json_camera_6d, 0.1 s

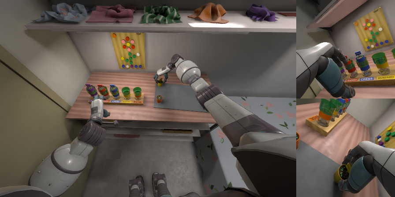R 126 -172 989, 0 61 80, -100 -6 5, 46, tips 21 24 153, 34 91 155, 9 91 154. L -283 53 654, -9 6 99, 37 93 -2, 80, tips 21 -8 153, 33 -107 154, 9 -108 155. Base. Head -8 53. Camera 745, 0 -61 -80
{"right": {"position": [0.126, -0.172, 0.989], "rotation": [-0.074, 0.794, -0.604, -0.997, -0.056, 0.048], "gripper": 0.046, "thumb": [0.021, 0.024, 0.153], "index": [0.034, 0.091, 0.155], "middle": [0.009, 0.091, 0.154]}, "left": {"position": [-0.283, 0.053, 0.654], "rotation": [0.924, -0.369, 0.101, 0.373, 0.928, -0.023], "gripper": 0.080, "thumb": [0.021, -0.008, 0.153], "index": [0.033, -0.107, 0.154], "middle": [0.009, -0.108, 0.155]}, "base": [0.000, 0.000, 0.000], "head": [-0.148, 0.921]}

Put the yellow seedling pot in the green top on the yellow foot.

{"right": {"position": [0.120, -0.178, 0.980], "rotation": [-0.091, 0.793, -0.603, -0.996, -0.070, 0.058], "gripper": 0.031, "thumb": [0.022, 0.033, 0.152], "index": [0.033, 0.085, 0.154], "middle": [0.009, 0.086, 0.153]}, "left": {"position": [-0.283, 0.053, 0.654], "rotation": [0.924, -0.369, 0.101, 0.373, 0.928, -0.023], "gripper": 0.080, "thumb": [0.021, -0.008, 0.153], "index": [0.033, -0.107, 0.154], "middle": [0.009, -0.108, 0.155]}, "base": [0.000, 0.000, 0.000], "head": [-0.147, 0.921]}
